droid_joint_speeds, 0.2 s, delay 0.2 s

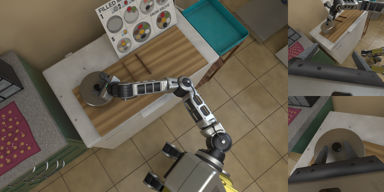R joints 90 31 -67 80 -125 71 37, 665 -146 969, 76 13 -64, 17 -98 0, 52. L joints 82 69 -20 108 -57 91 -34, 352 246 1137, 43 -74 -52, -88 -20 -43, 110. Torso joints 236. Base. Camera 299 -8 1888, 15 -23 -96, -84 -54 0

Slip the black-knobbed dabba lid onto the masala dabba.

[0.20, 0.18, 0.15, 0.39, 0.21, 0.38, 0.13, 0.33, 0.00, 0.00, 0.00, 0.00, 0.00, 0.00, 0.00, 0.00, 0.000, 0.000, 0.000, 0.00]
